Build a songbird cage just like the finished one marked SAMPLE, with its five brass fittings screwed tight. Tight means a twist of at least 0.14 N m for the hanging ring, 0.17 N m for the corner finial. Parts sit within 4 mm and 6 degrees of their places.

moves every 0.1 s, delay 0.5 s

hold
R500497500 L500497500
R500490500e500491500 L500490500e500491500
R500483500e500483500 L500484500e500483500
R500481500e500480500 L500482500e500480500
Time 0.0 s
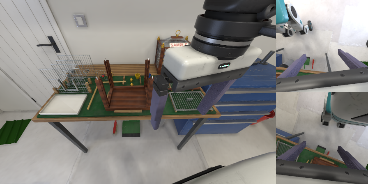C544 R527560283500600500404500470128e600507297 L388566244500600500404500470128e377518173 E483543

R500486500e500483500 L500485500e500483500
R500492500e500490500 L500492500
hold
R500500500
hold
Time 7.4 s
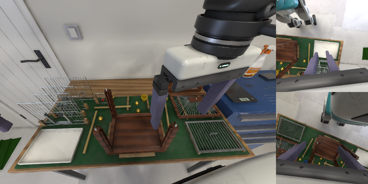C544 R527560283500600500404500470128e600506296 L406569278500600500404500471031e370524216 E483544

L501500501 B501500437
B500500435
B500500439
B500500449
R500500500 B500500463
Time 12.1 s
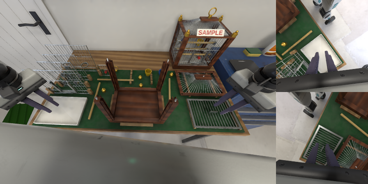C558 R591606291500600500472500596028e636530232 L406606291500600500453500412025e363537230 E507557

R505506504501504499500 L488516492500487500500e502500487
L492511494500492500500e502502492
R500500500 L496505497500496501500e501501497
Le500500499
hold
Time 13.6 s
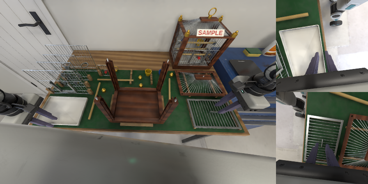C558 R602619297500600500503500600028e636533232 L395629282500600500496500400025e364539217 E507557

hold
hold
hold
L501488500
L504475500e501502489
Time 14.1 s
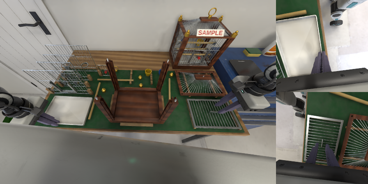C558 R602619297500600500503500600028e636533232 L395634282500600500495500400003e364538220 E507557

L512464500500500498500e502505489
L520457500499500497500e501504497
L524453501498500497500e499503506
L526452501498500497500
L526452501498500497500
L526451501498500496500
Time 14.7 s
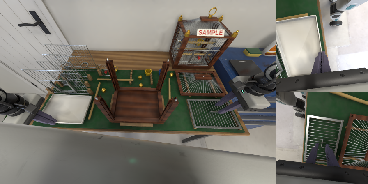C558 R602619297500600500503500600028e636533232 L396626282501600499495499400003e364538218 E507557

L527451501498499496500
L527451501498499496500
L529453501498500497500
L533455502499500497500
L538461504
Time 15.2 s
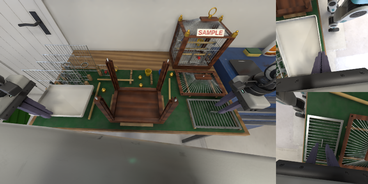C558 R602619297500600500503500600028e636533232 L409601282506600496495497400003e363539221 E507557

L543468505500500500500
L548477507501500501500e518472556
L552484508502500502500e524468555
L553492508503499503500e533468555
L554497508503499503500e541470553
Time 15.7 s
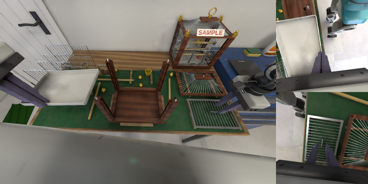C558 R602619297500600500503500600028e636533232 L425575283511599494496494400003e363534239 E507557

L554498508503500503500e546471548
L554498508503500502500e551474542
L555496506502500501500e553477535
L555494504502500500500e554479528
L554493503e554482522
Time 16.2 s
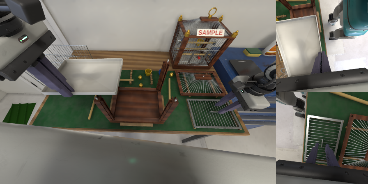C558 R602619297500600500503500600028e636533232 L452566286505600496497496400003e375519270 E507557

L552493502501500499500e550485516
L543495502
L532499502
L519506502
L508512501
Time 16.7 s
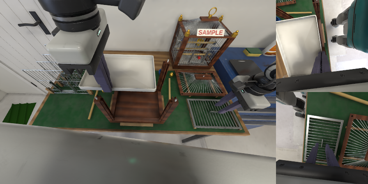C558 R602619297500600500503500600028e636533232 L481564289499600499497499400003e404504293 E507557

L502509501
L501503500
hold
hold
L492500501502499500500
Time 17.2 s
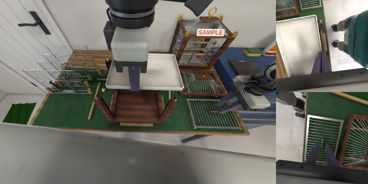C558 R602619297500600500503500600028e636533232 L499564290500600499497499400003e424500299 E507557

L485501502
L483501501502500500500
L486501500502500500500
L492500500
hold
hold
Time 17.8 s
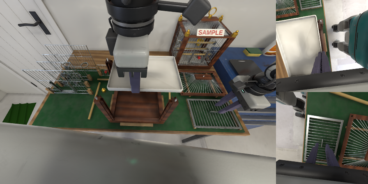C558 R602619297500600500503500600028e636533232 L498566289500600500497500400003e423501299 E507557

hold
R500507500 L501508501
R499515500e499500504 L501517501
R499522500e499500506 L500521501
R500523501 L500522500
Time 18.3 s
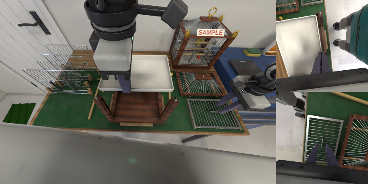C558 R602619297500600500503500600028e636533232 L492566290500600503498503400003e418502298 E507557

R500519500 L500528500499500499500
R499513500500500500472 L500535500498500499500
R499507500 L500541501498500500500e502519507
R500503500 L500544501498500500500e504520507
L500545500498500500500e503525508
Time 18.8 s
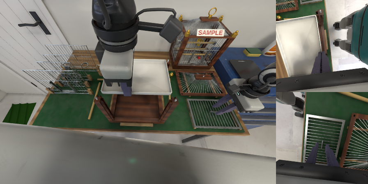C558 R602625297500600500503500600028e636534234 L492573290500600502498502400003e418505299 E507557

L500545500498500500500e503525507
L500546501498500500500e504525506
L501544501498500499500e505525504
L501537500498500499500
L500530500
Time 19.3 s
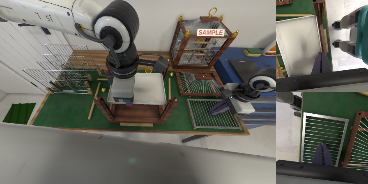C558 R602631297500600500503500600004e635535236 L493593290500600498498498400003e419514303 E507557

L500523500500500500500
L500518500
L500514501
L500513500500500500512
L500508500
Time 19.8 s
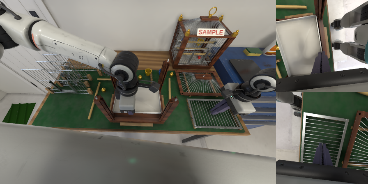C558 R602630297500600500503500600003e635535236 L493616290500600493498493400003e421528306 E507557

L500503500
hold
hold
hold
hold
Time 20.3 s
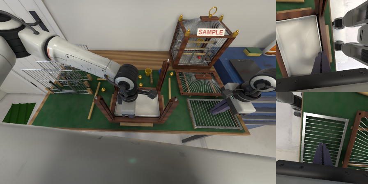C558 R602630297500600500503500600003e635535236 L493627290500600492498492400003e423534307 E507557

R499489500 L499488501
R497476500 L496476502500500500510
R490463502e501489496 L487470507
R483455502e499486502 L478469512
R479451503 L471466517501500500500
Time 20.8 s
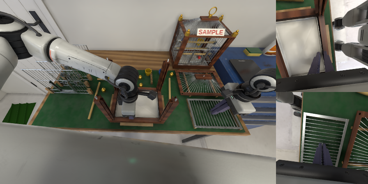C558 R602630297500600500503500600003e635535236 L493627290500600492497492400015e423535307 E507557

R479451503 L466463519
R479450503 L465462520
R478450503 L465462519500500500500
R478451503 L465462520501500500500
R476453503e492479516 L464463520e473487476
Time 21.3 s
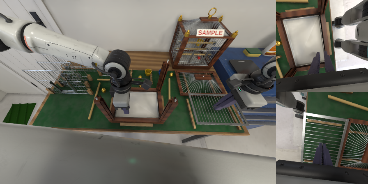C558 R596614297500600500503500600003e636532235 L486614294500600493497493400024e415528304 E507557

R471456504e488476520 L463466521501500501500e476489477
R466460505e485476524 L460470522
R459466505e481477528 L456476524501500501500
R454473506e477477530 L454482525
R450482507e473479532 L452490525502500501500
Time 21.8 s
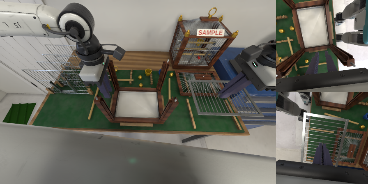C558 R585587299500600500503500600003e633524240 L467593305501600495497495400025e395520292 E507557

R448489507e470482532 L451496526502500501500
R447495507e468486532 L451499526502500501500
R447498507e465487530 L451500526502500501500
R447500507e462489529 L451500527502500501500
R446499506e460490526 L451500526502500501500
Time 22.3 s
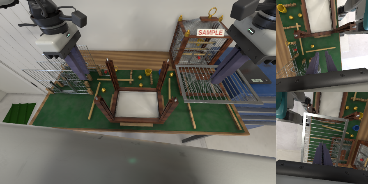C558 R563568301501600500503500600003e624511254 L443580318501600496497496400025e382518279 E507557

R446498506e457492524 L452500526503500501500
R447497507e456493521 L456500524
R448496507e455494517 L466500519502500501500
R450496506e456495513 L477500513
R459497505 L489500507
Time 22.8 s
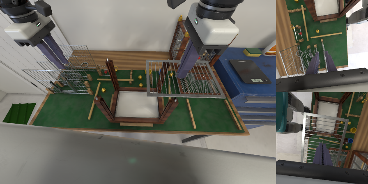C558 R534567305501600499503501600003e604503272 L417579332501600499497499400025e375522271 E507557

R470500504501499501500
R484507503
R494512501 L501499500
R499509500
hold
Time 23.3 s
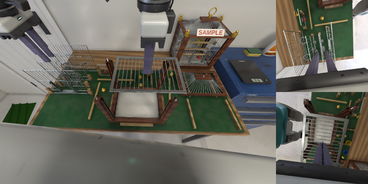C558 R506565308501600499503501600003e579499283 L398579342501600502497502400025e374523270 E507557

hold
R500505501 L500509500
R499511501500501499500 L500518501
R499515501 L500524501
R499517501 L500527501
